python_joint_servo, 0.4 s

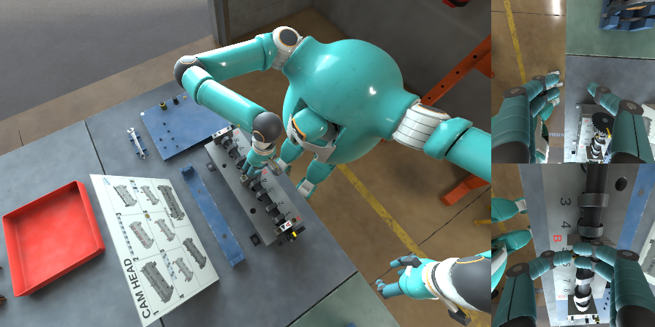R joints 100 45 -64 116 97 -97 104, 367 -43 150, 5 -1 -100, 98 -19 6, 2, tips 0 -11 129, 12 8 130, -12 9 131. L joints 132 99 -108 109 -67 94 17, 384 391 227, -1 1 -100, 97 -26 -1, 42, tips 0 31 145, 12 -29 146, -12 -29 147. Torso joints 472. Base. Camera 597 123 822, -29 -29 -91, -68 73 -1
right.servo_j([1.751, 0.785, -1.122, 2.029, 1.699, -1.689, 1.819])
right.gripper.move(0.002)
right.move_thumb(0.000, -0.011, 0.129)
right.move_index(0.012, 0.008, 0.130)
right.move_middle(-0.012, 0.009, 0.131)
left.servo_j([2.310, 1.733, -1.877, 1.897, -1.173, 1.638, 0.296])
left.gripper.move(0.042)
left.move_thumb(0.000, 0.031, 0.145)
left.move_index(0.012, -0.029, 0.146)
left.move_middle(-0.012, -0.029, 0.147)
torso.move(0.472)
base.move(0.000, 0.000, 0.000)

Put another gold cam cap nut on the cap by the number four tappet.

right.servo_j([1.758, 0.775, -1.141, 2.018, 1.699, -1.688, 2.065])
right.gripper.move(0.000)
right.move_thumb(0.000, -0.005, 0.126)
right.move_index(0.012, 0.003, 0.128)
right.move_middle(-0.012, 0.003, 0.128)
left.servo_j([2.310, 1.733, -1.878, 1.895, -1.173, 1.637, 0.295])
left.move_thumb(0.000, 0.030, 0.146)
left.move_middle(-0.012, -0.029, 0.146)
